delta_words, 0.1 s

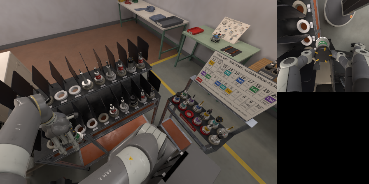R -377 626 201, 1 100 0, 39 0 -92, 42, tips 0 -34 175, 30 102 174, 0 32 178, -30 95 177. Base. Head -40 52. Camera 1842, 0 79 62, 100 0 0

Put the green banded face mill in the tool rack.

R left 54 up 5 near 23 ccw 5 close 15t500526491i500506496m500459482r500500500
